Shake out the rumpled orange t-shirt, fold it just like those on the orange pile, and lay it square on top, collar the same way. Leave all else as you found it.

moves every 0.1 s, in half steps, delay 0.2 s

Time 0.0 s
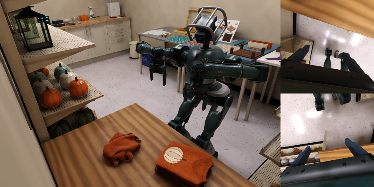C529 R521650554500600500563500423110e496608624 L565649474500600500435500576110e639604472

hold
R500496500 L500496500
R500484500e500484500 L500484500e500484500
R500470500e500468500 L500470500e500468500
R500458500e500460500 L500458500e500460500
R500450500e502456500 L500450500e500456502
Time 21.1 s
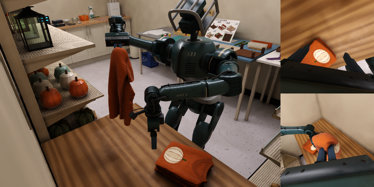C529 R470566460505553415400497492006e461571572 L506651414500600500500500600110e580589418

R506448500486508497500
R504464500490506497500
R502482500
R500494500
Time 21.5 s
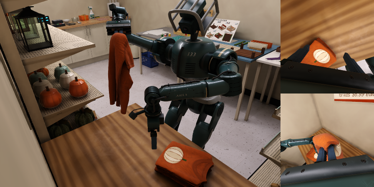C529 R471553460500543410400499499006e462568573 L505650414500600500500500600110e580589418

hold
hold
hold
hold
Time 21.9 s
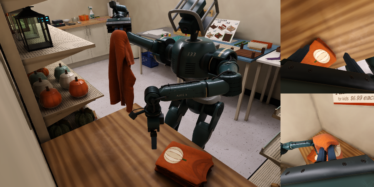C529 R472551460500542409400500500006e462567573 L505650414500600500500500600110e580589418

hold
hold
hold
hold
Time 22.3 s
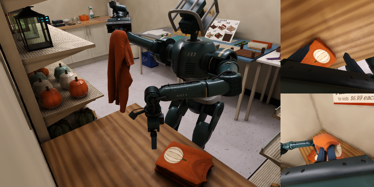C529 R472551460500542409400500500006e462567573 L505650414500600500500500600110e580589418

hold
hold
hold
hold
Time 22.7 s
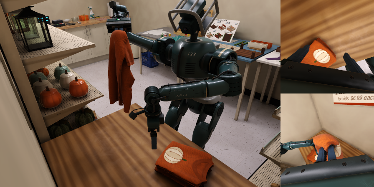C529 R472551460500542409400500500006e462567573 L505650414500600500500500600110e580589418

hold
hold
hold
hold
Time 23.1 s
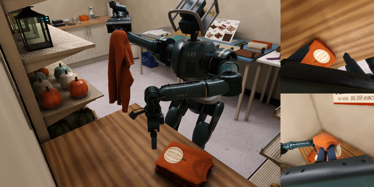C529 R472551460500542409400500500006e462567573 L505650414500600500500500600110e580589418

hold
hold
hold
hold
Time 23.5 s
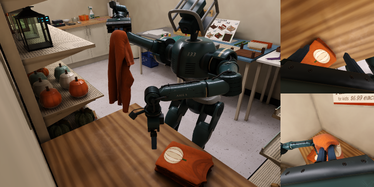C529 R472551460500542409400500500006e462567573 L505650414500600500500500600110e580589418

hold
hold
hold
L500498500
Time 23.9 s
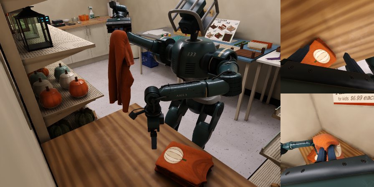C529 R472551460500542409400500500006e462567573 L505650414500600500500500600110e580589418

L502492504502502504500
L505482508501502510500
L509472513503504516500
L509462517504506522500
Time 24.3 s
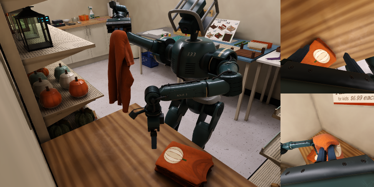C529 R471551460500542409400500500006e462567573 L506649415496600501501499600110e583588417

L510456521504508526500
L512452523506508527500
L512450523506508527500
L512450521506508527500
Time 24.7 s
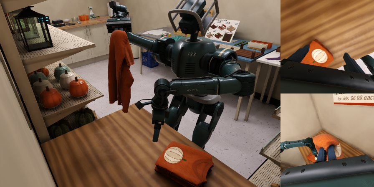C529 R472551460500542409400500500006e462567573 L508639419478597504507497600110e595587415

L512452521506508527500e558498497
L512450523506508529500e560500499
L514450523506508527500e554506500
L514450523506508527500e554508502
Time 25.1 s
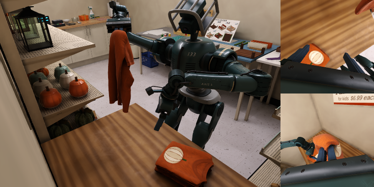C529 R472551460500542409400500500006e462567573 L511629423461591509513496599110e608587414

L512450523506508527500e550506504
L512450523506508527500
L514448523506508529500
L514450523506508529500
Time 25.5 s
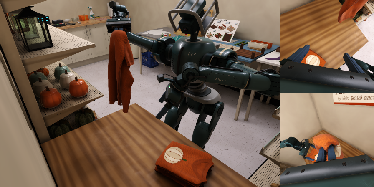C529 R472551460500542409400500500006e462567573 L514617429441579516521495598110e619589415

L514450523506508527500
L514450521506508527500
L514448523506508527500
L514448523506508527500
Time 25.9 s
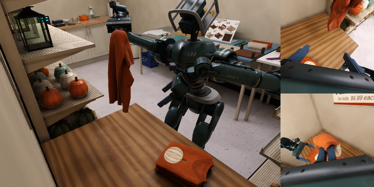C529 R472551460500542409400500500006e462567573 L517607434428566522527496596110e629591417

L514450521506506527500
L514456519504506522500
L511466515503506518500
L507476511503504512500
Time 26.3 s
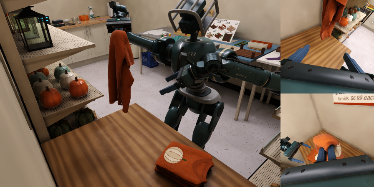C529 R472551460500542409400500500006e462567573 L520595439418549528532499595110e636594419

L503488506501502506500
hold
hold
hold
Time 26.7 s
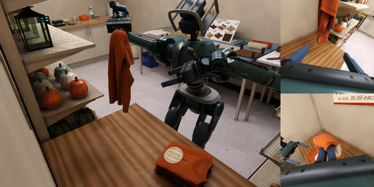C529 R472551460500542409400500500006e462567573 L521591441415542531534500594110e638594420

hold
R500502500502504500500
R498506500504508498500
R498510502506512495500
R496514502509516493500
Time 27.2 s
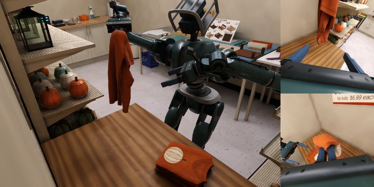C529 R471552460497544410400500503006e463566573 L521591441415543531534500594110e638594420

R496516502511520493500
R496518502513522493500
R496518502513520493500
R496518502511520493500
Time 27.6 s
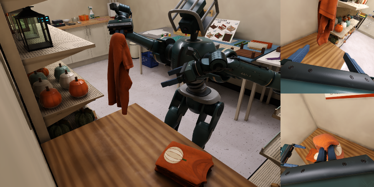C529 R471556460486552416402506519006e465563572 L521591441415543531534500594110e638594420

R496516504511522493500
R498516504513522493500
R498518502513520493500
R498518502513520493500
